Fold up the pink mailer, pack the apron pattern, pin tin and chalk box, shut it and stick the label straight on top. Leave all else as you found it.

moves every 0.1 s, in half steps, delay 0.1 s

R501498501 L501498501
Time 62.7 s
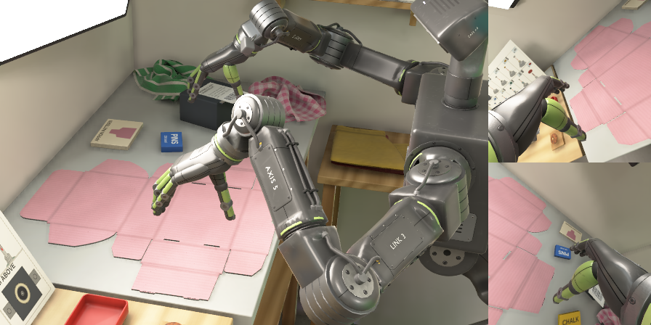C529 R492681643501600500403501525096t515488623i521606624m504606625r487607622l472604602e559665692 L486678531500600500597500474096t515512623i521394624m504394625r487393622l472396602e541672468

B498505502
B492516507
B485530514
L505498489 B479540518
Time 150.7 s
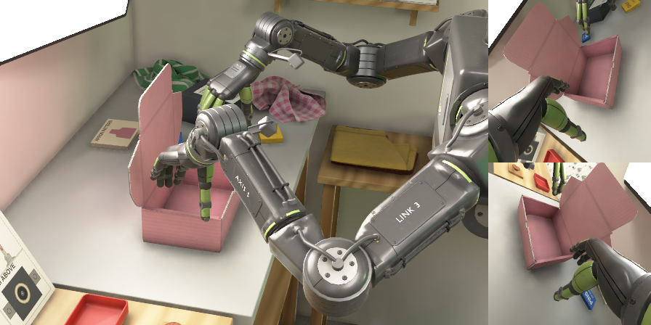C529 R498683615492600500420493441096t515489623i521604625m504600625r487595624l472588609e578667669 L483680544492600503551507414096t515512623i521394624m504394625r487393622l472396602e539662463

Rm500506500r500512498l500516494
Rr500505499
Rl500503498
hold
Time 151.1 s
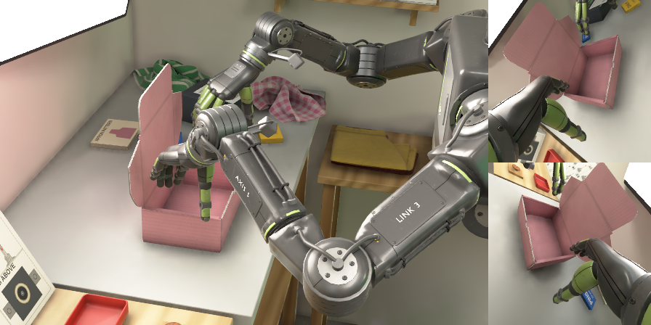C529 R498683615491600500420493441096t515488623i521605624m504606625r487606622l472603603e578667669 L483680544492600503551507414096t515512623i521394624m504394625r487393622l472396602e539662463

hold
hold
R495500543 L532508489
R488500585 L559516482
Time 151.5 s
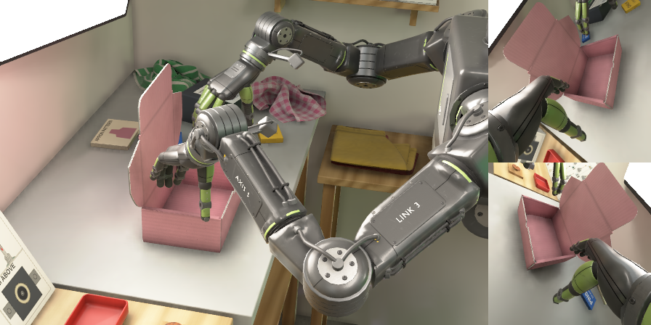C529 R498683618492600500420493441096t515488623i521606624m504606625r487607622l473601604e579667670 L485681543492600503551507414096t515512623i521394624m504394625r487393622l472396602e540663462

R486500604 L562516482
R486500601 L545510488
R484500601 L525506494
R484500601
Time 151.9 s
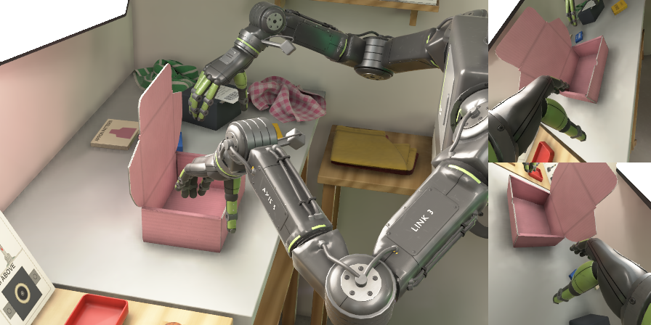C529 R494683640492600499420493441096t515488623i521606624m504606625r487607622l473601604e584663675 L495684540491600503551507414096t515512623i521394624m504394625r487393622l472396602e546664455

R485500599
R485500596
R489498584
R491498569
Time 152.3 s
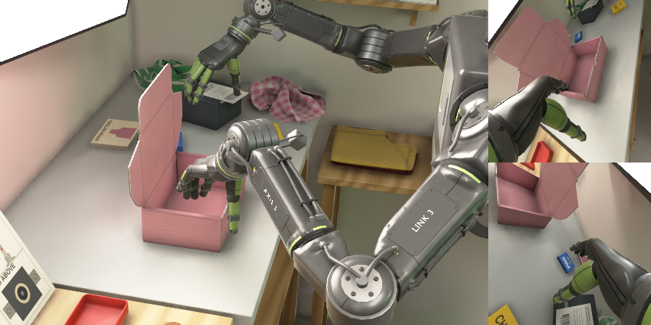C529 R490684661492600499420493441096t515488623i521606624m504606625r487607622l473601604e583660676 L495684540492600503551507414096t515512623i521394624m504394625r487393622l472396602e546664455

R494498552
R495498537
R499498518
hold
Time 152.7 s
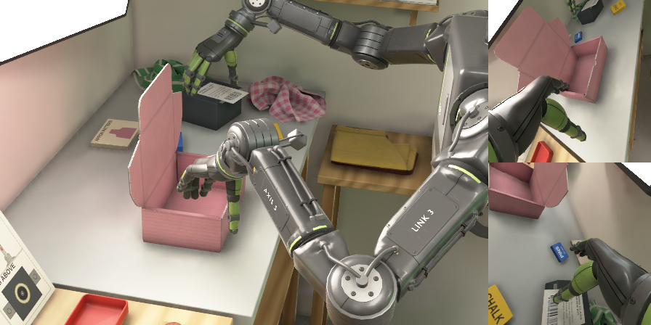C529 R489684670491600499420493441096t515488623i521606624m504606625r487607622l473601604e582658676 L495684540492600503551507414096t515512623i521394624m504394625r487393622l472396602e546664455

hold
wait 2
L500498497
hold
hold
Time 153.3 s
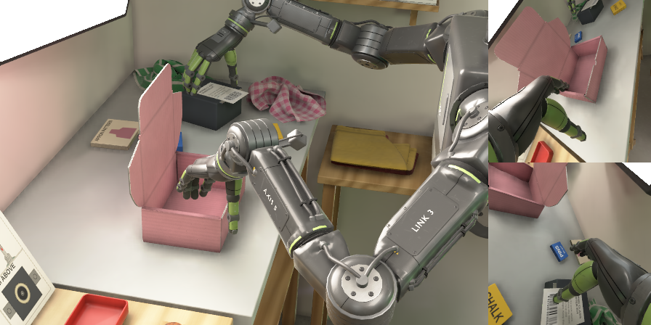C529 R489684670491600500420493441096t515488623i521606624m504606625r487607622l473601604e582658676 L495684540492600503551507414096t515512623i521394624m504394625r487393622l472396602e546664455

hold
B502499503
B510497515
B522494533
L494502500 B533492549
